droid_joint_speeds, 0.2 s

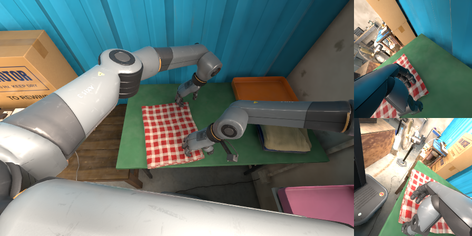R joints 66 62 -93 117 -96 39 151, 331 -50 58, 0 -18 -98, -5 98 -18, 62, tips 17 8 123, 27 86 125, 6 86 125, -16 86 121. L joints 80 12 -92 38 -97 92 -33, 595 23 59, 5 -17 -98, 24 -95 18, 46, tips 17 -15 124, 26 -78 125, 6 -78 124, -15 -78 121. Torso joints 699. Base. Head 8 58. Camera 118 9 639, 53 7 -85, 14 -99 0

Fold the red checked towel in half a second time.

[0.08, 0.09, 0.05, 0.11, 0.08, 0.07, 0.01, 0.36, 0.000, 0.000, 0.000, 0.000, 0.000, 0.000, 0.000, 0.000, 0.000, 0.000, 0.000, 0.000, 0.09, 0.11, 0.03, 0.17, 0.04, 0.09, 0.05, 0.52, 0.000, 0.000, 0.000, 0.000, 0.000, 0.000, 0.000, 0.000, 0.000, 0.000, 0.000, 0.000, -0.001, 0.000, 0.000, 0.00, 0.00, 0.00]
